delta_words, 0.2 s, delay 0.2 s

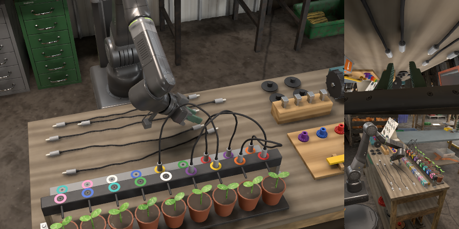R 60 995 1062, 67 68 31, -46 5 89, 30. Base. Camera 1056, -1 68 73, 100 1 0

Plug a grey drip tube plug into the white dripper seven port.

R right 3 down 16 away 2 tipaway 3 cw 3 B500500500
